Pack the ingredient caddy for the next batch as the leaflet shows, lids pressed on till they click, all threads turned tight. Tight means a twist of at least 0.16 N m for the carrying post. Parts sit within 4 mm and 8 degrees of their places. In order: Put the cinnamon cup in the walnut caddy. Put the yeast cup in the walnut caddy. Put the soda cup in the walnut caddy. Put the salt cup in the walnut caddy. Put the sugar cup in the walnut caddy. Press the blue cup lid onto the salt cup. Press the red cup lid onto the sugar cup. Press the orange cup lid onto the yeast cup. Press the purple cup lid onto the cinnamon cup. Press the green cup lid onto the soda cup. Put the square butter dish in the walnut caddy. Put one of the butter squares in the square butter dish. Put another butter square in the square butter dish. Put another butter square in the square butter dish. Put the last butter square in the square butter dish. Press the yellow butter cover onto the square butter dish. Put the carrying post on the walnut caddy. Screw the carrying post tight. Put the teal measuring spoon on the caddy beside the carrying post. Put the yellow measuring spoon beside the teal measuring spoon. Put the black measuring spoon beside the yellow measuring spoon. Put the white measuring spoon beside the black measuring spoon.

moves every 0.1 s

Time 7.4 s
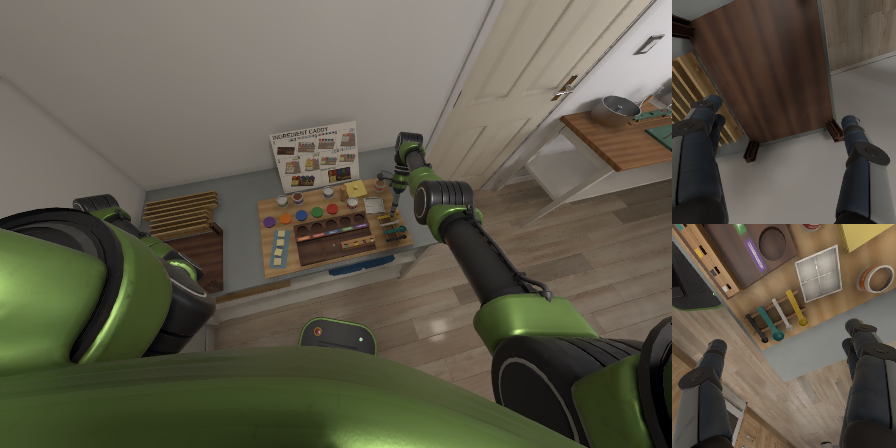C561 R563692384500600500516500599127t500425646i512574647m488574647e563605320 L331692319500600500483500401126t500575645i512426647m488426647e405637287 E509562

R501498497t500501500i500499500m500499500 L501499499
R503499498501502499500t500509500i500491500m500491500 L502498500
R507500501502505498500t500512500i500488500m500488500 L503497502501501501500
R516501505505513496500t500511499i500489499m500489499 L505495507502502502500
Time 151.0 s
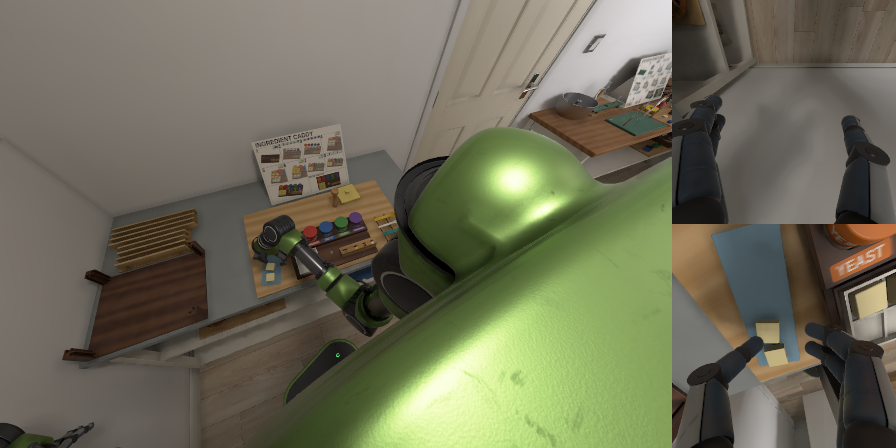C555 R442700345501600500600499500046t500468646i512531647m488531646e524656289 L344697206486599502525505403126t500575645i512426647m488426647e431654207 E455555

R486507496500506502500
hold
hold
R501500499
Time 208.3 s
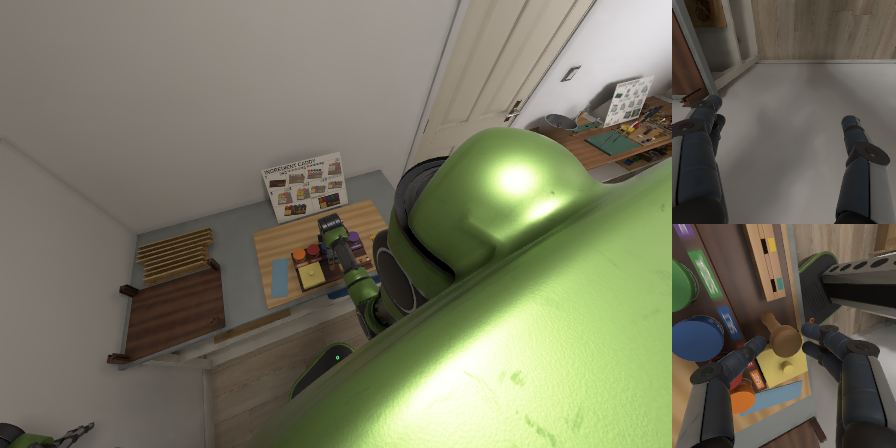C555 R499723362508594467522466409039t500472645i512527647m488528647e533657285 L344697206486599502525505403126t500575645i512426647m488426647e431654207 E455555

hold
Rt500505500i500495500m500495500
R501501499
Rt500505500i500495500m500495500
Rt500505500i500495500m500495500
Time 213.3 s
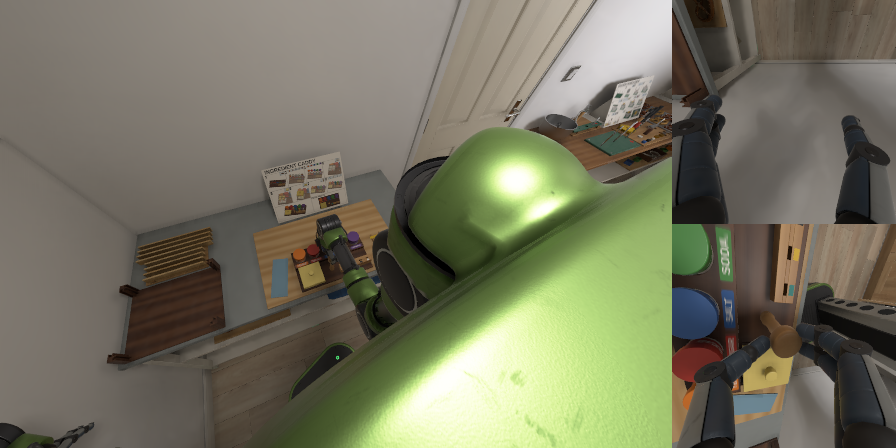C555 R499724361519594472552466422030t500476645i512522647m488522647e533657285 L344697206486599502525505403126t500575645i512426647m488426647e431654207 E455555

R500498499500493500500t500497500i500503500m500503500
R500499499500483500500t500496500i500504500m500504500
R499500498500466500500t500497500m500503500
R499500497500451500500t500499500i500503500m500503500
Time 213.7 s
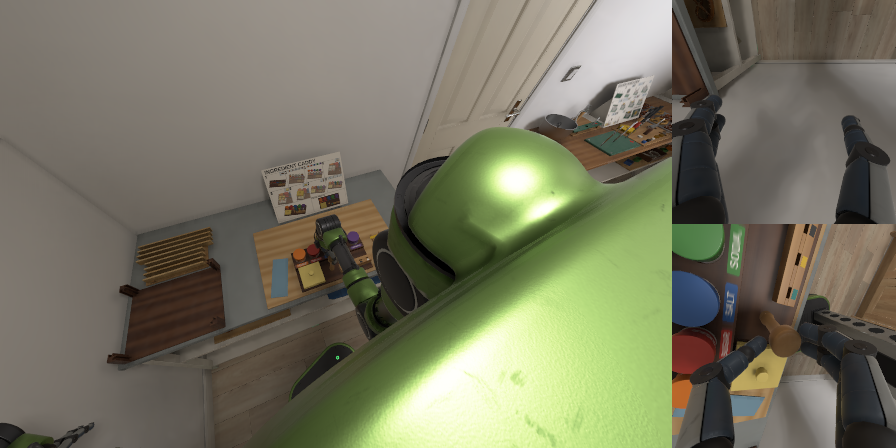C555 R499724361525594476568466436037t500472645i512526647m488526647e533657285 L344697206486599502525505403126t500575645i512426647m488426647e431654207 E455555

R499500496500438500500
R499500496500431500500
R500500496500428500500t500499500
R500500496500427501500
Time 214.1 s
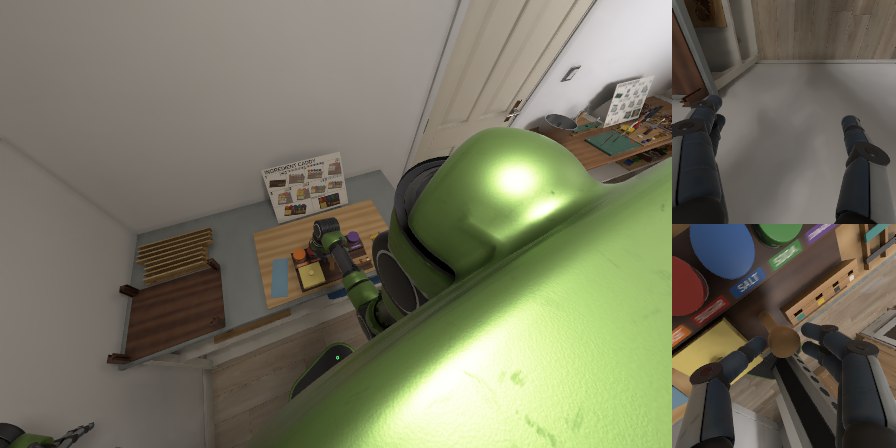C555 R499724360535594500594465500039t500472645i512527647m488527647e534657283 L344697206486599502525505403126t500575645i512426647m488426647e431654207 E455555

R501500495499427501500
R502499496499427501500
R503499496499426500500
R503500497499426500500
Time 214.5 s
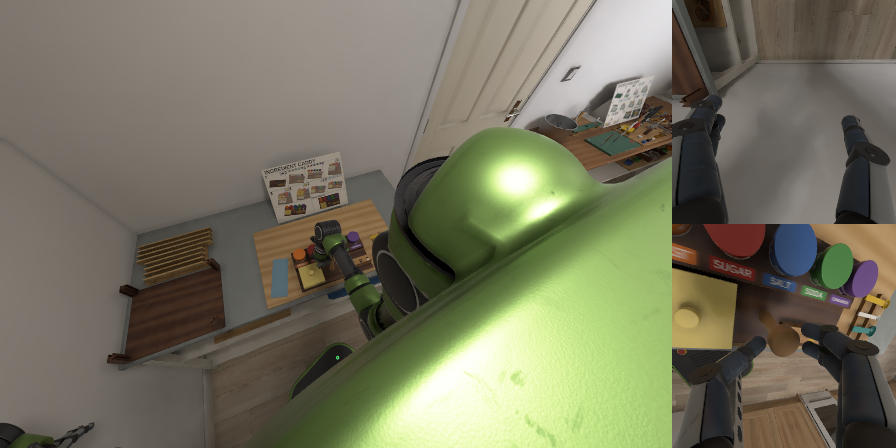C555 R499724360524594526564465568039t500471645i512527647m488528647e535658281 L344697206486599502525505403126t500575645i512426647m488426647e431654207 E455555

R504500497499426500500
R504500498499427501500
R504499499499427500500
R504500499499427500500
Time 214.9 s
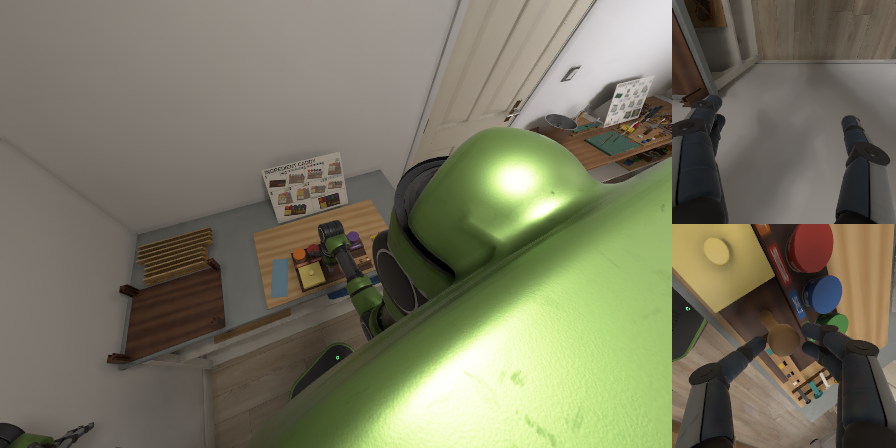C555 R500724360498594535494465593039t500471645i512527647m488528647e536657279 L344697207486599502525505403126t500575645i512426647m488426647e431654207 E455555

R504500500499427500500
R504500501499427500500
R504500501500427499500
R504500502500426499500
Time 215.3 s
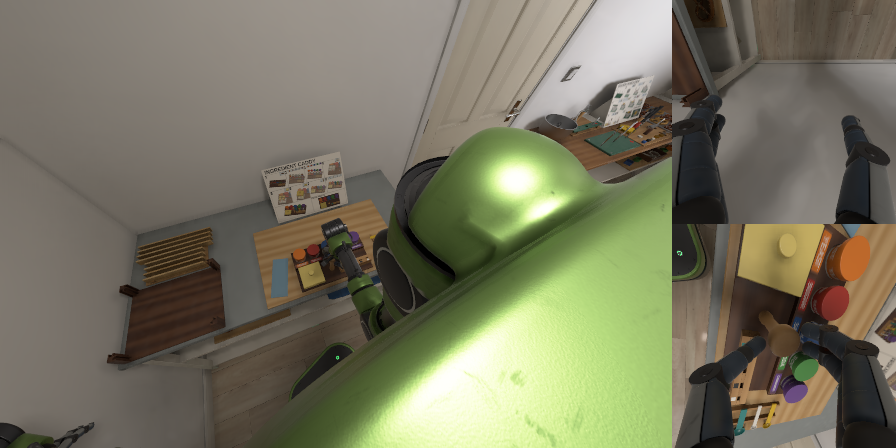C555 R500724360473594522428465560039t500471645i512527647m488528647e535657279 L344697206486599502525505403126t500575645i512426647m488426647e431654207 E455555

R503499502500426499500
R503499503500426499500
R502499503500426499500
R501500503500426500500
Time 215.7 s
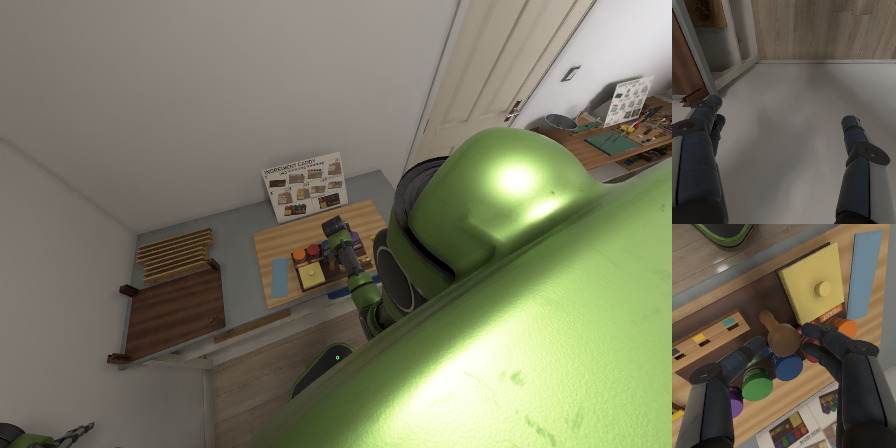C555 R500724361466594495407465488039t500471645i512527647m488528647e535658281 L344697206486599502525505403126t500575645i512426647m488426647e431654207 E455555

R500500503500427500500
R500500503500427500500
R499499503501427500500
R498499502501427500500
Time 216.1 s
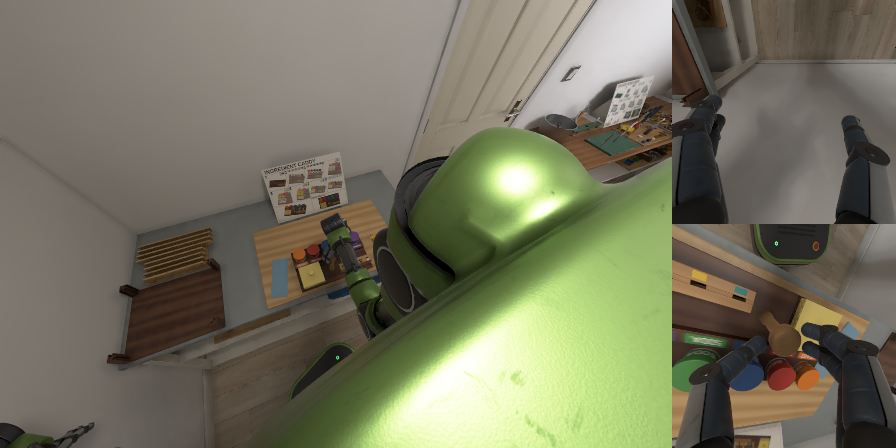C555 R500724361480594471446465424039t500471645i512527647m488528647e534657284 L344697206486599502525505403126t500575645i512426647m488426647e431654207 E455555

R498499501501429500500
R498500501501433500500
R499500501501445500500
R499499500501460500500
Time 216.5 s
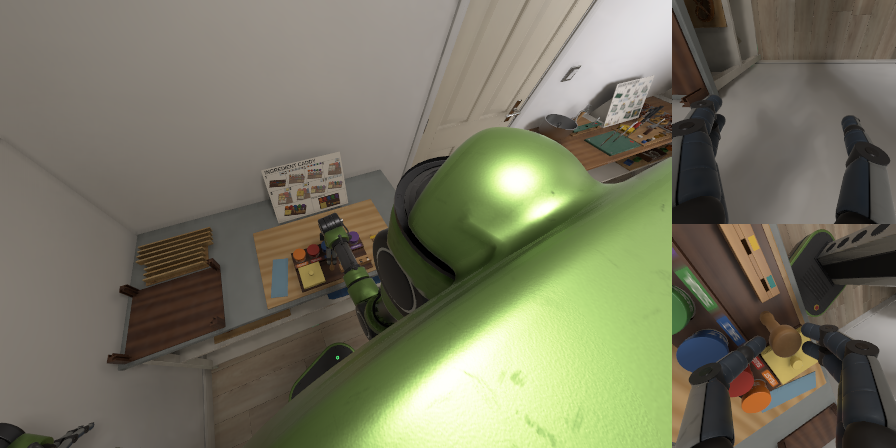C555 R499724361504594466508465407039t500471645i512527647m488528647e533657285 L344697206486599502525505403126t500575645i512426647m488426647e431654207 E455555

R500499500501476501500
hold
hold
hold
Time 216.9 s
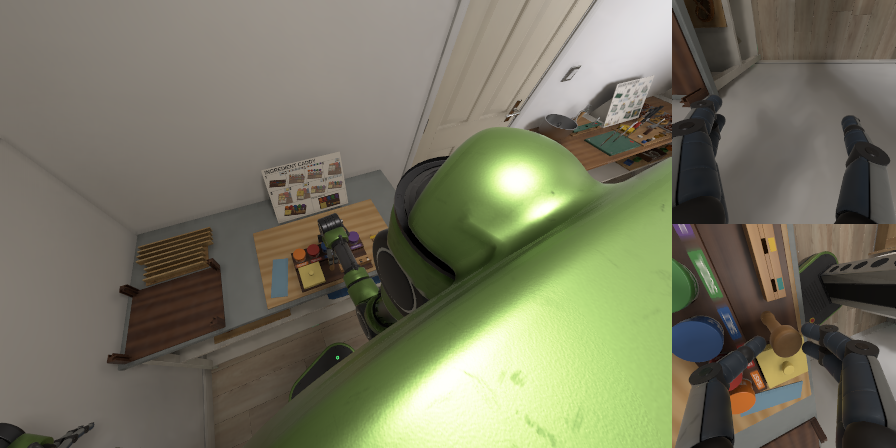C555 R499724362508594467522466409039t500471645i512527647m488528647e533657285 L344697206486599502525505403126t500575645i512426647m488426647e431654207 E455555

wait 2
R501500499t500504500i500495500m500495500
R501501499
Rt500504500i500495500m500495500
Rt500504500i500495500m500495500
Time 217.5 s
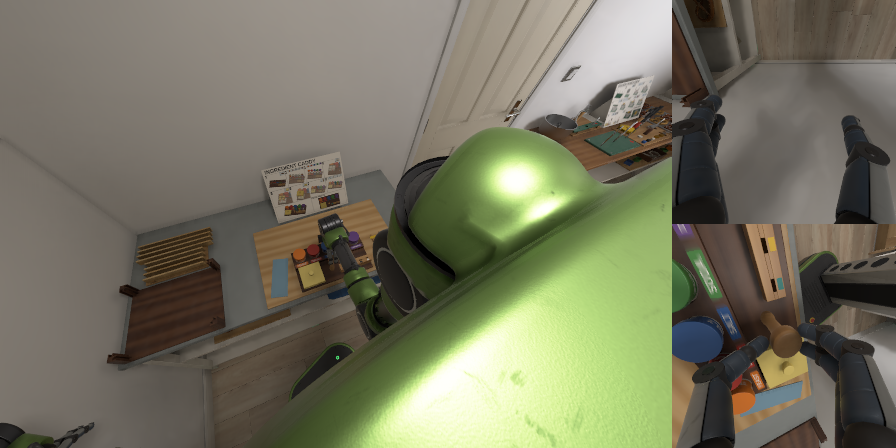C555 R499724361508594467522466409031t500475645i512523647m488523647e533657285 L344697206486599502525505403126t500575645i512426647m488426647e431654207 E455555

Rt500504500i500495500m500495500
Rt500501500i500498500m500499500
Rt500505498i500495498m500496498
R501500500500501500500t500510497i500492497m500492497
R501500500500508500500t500511496i500491497m500491497
R502499500500518500500t500511496i500491497m500491497
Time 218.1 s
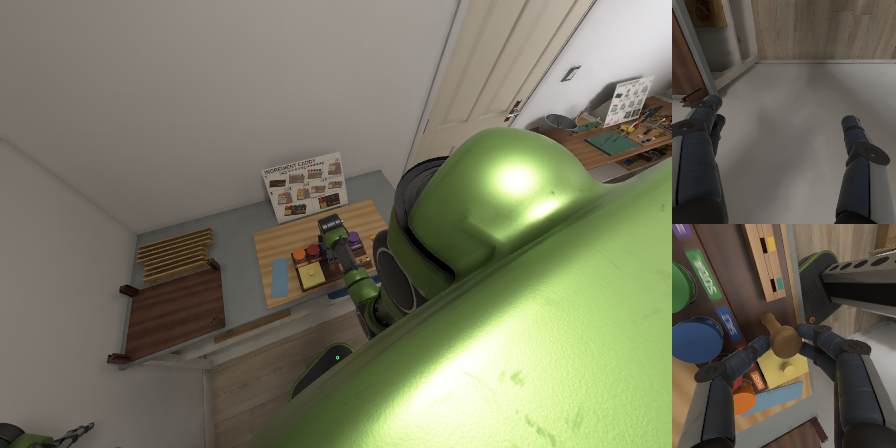C555 R499724361507594467520466408027t500477645i512521647m488521646e533657285 L344697206486599502525505403126t500575645i512426647m488426647e431654207 E455555

R503499500500534500500t500511497
R504499499500550500500
R504499499500562500500
R505499498500569499500
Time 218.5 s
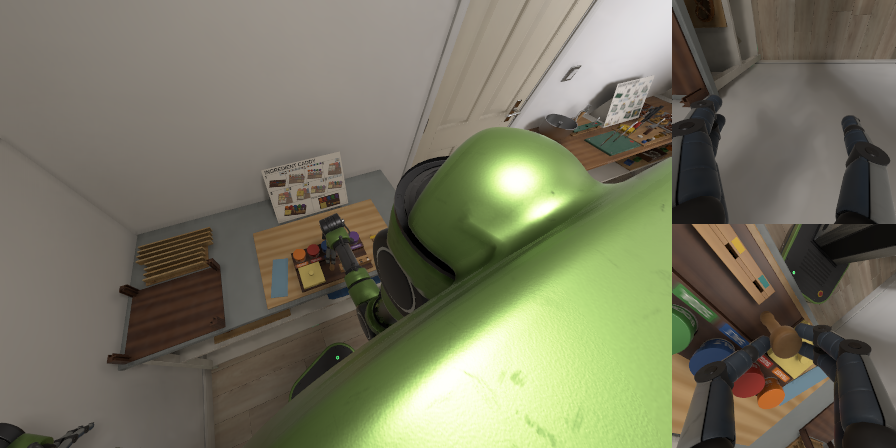C555 R500724361491594467477466409027t500477645i512520646m488521646e533657284 L344697206486599502525505403126t500575645i512426647m488426647e431654207 E455555

R504499497500572499500
R504499497500573499500
R503499496500574500500
R503499496500574500500
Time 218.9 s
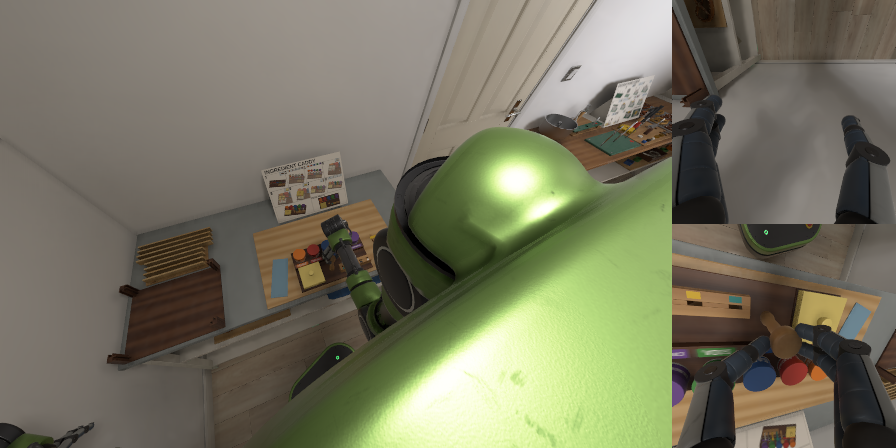C555 R500724361470594483418466453027t500477645i512520646m488521646e534657281 L344697206486599502525505403126t500575645i512426647m488426647e431654207 E455555

R502499496500574500500
R501499496499573500500
R500499496499573500500
R499499496499573500500
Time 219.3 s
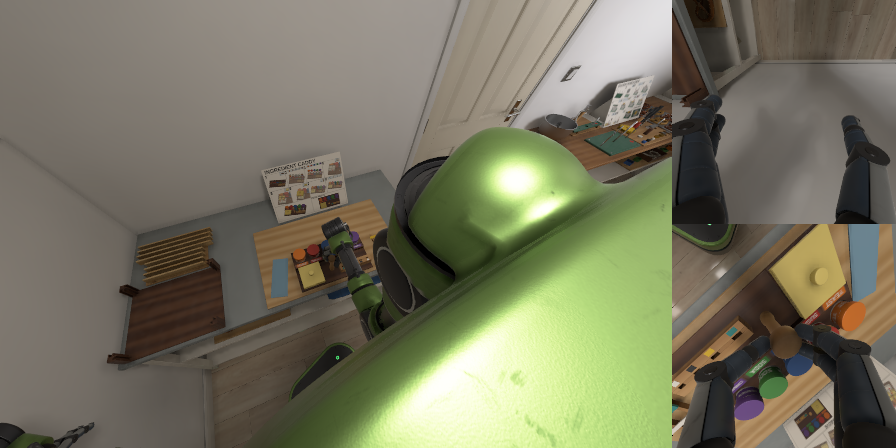C555 R500724360467594511410466528027t500477645i512520646m488521646e535658279 L344697206486599502525505403126t500575645i512426647m488426647e431654207 E455555

R499499497500573500500
R498499497500573500500
R498499498500573500500
R497499499500573501500
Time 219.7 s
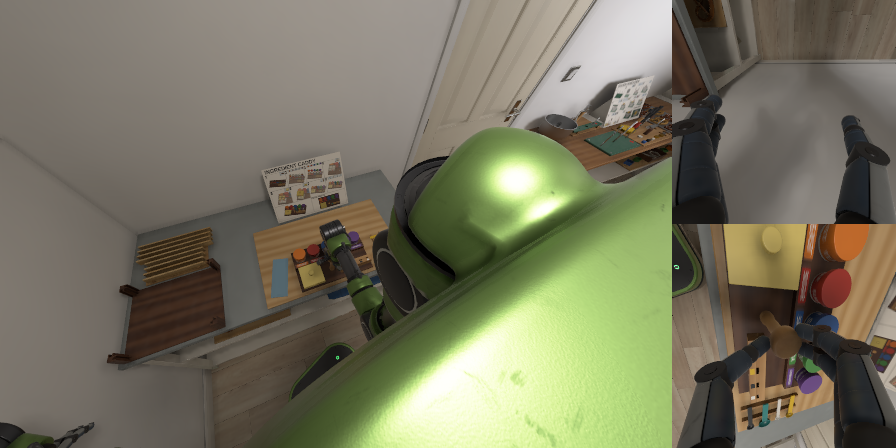C555 R500724360486594531458466584027t500477645i512520646m488521646e536657279 L344697207486599502525505403126t500575645i512426647m488426647e431654207 E455555

R497499499500574501500
R497499500500574501500
R497499501500574501500
R497499502500574501500
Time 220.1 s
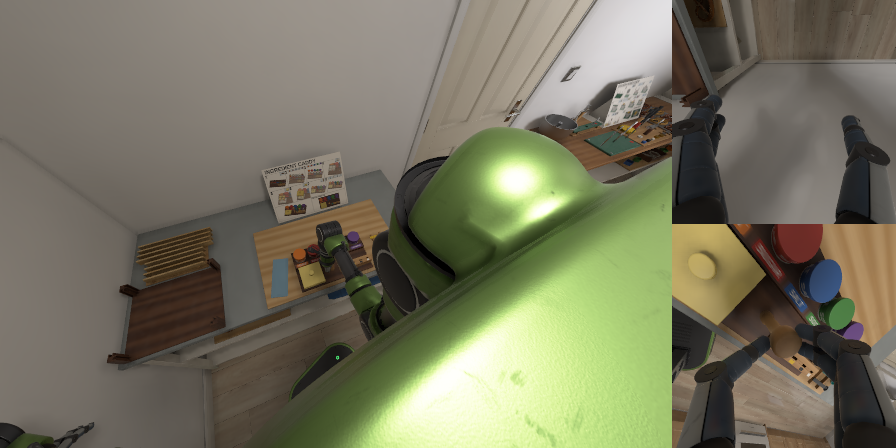C555 R499724360513594532533465588027t500477645i512520646m488521646e535658280 L344697206486599502525505403126t500575645i512426647m488426647e431654207 E455555

R498499502501574501500
R498500503501574501500
R499500503501574501500
R500499504501574501500
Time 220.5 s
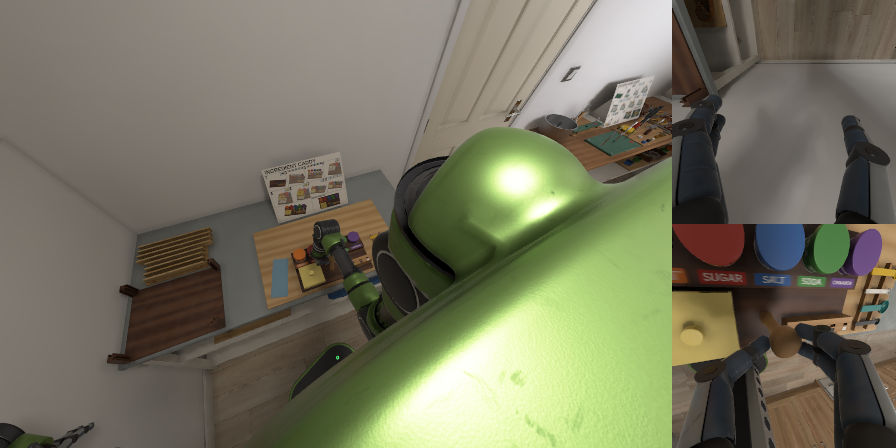C555 R499724360533594512586465536027t500477645i512520646m488521646e534657282 L344697206486599502525505403126t500575645i512426647m488426647e432654207 E455555

R501499504501574501500
R502500504501573500500
R502500504502572500500
R503499503502568500500
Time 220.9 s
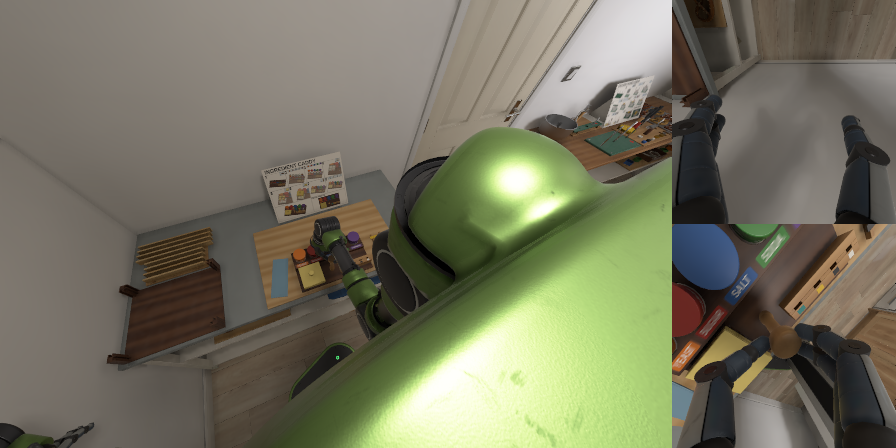C555 R499724360532594485586465462027t500477645i512520646m488521646e533657284 L344697206486599502525505403126t500575645i512426647m488426647e432654207 E455555

R503499503502555500500
R502499502501541500500
R502500501501524500500
hold
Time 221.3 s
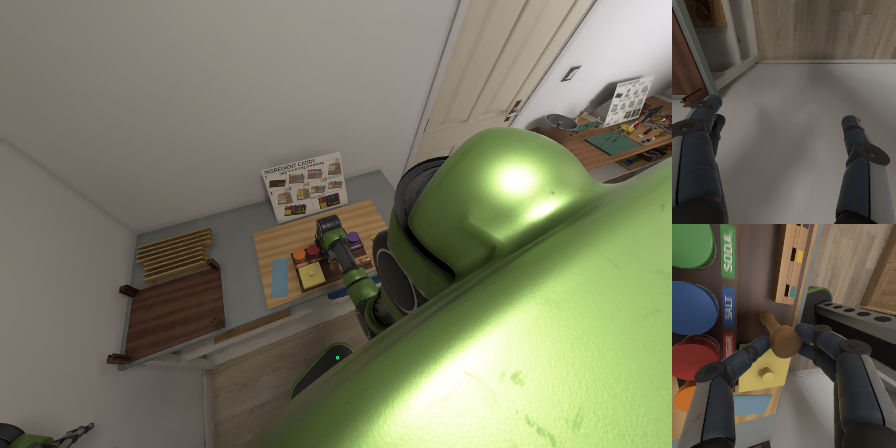C555 R499724361519594472555466424027t500477645i512520646m488521646e533657285 L344697206486599502525505403126t500575645i512426647m488426647e431654207 E455555

R501499500
hold
hold
hold
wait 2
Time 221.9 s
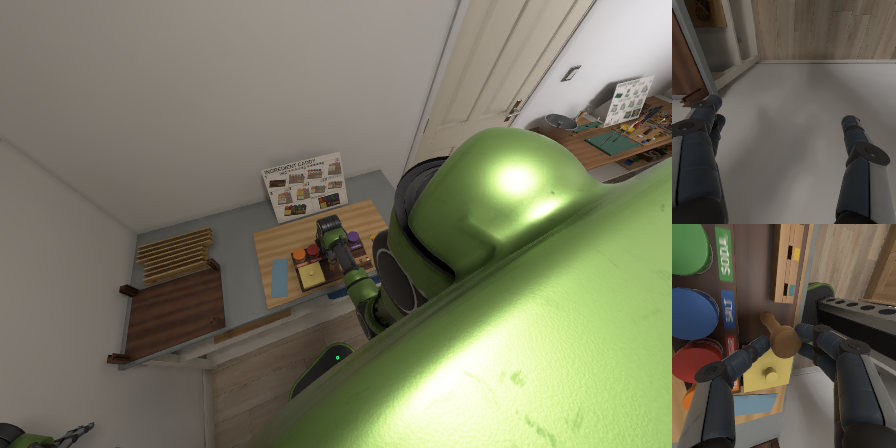C555 R499724361519594472552466422028t500477645i512521647m488521646e533657285 L344697206486599502525505403126t500575645i512426647m488426647e431654207 E455555

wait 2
R500498500t500506498i500496499m500496499
Rt500499500i500499500m500499500
Rt500498500i500501500m500501500
R500498499500499500500t500497500i500503500m500503500
R500498499500493500500t500497500i500504500m500504500
R500499499500483500500
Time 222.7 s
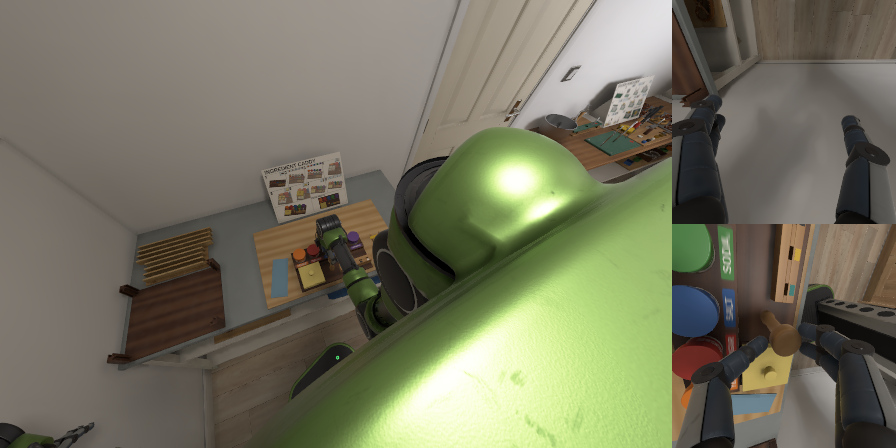C555 R499724361520594472555466424035t500473645i512524647m488525647e533657285 L344697206486599502525505403126t500575645i512426647m488426647e431654207 E455555

R500499498500466500500t500499500i500503500
R500500497500450500500t500499500i500503500m500502500
R499500496500438500500
R499500495500431500500
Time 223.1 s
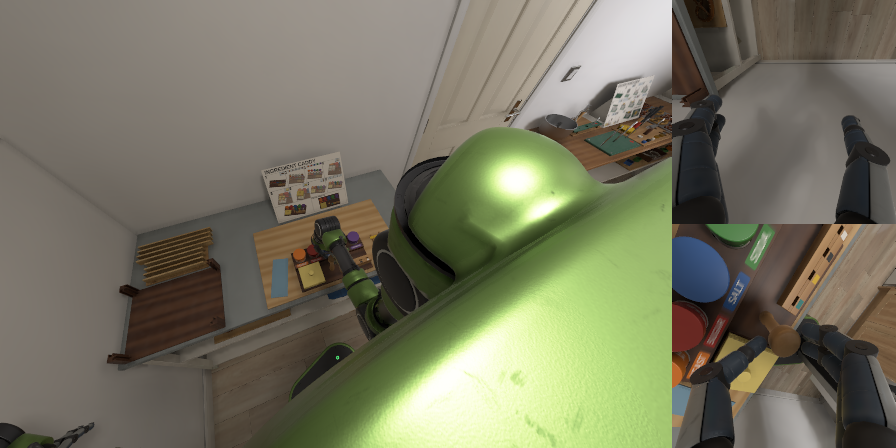C555 R499724361532594487586465463038t500472645i512527647m488527647e533657284 L344697206486599502525505403126t500575645i512426647m488426647e431654207 E455555

R499500495500428500500
R500500495499427500500
R501500496499427501500
R502499497499427501500
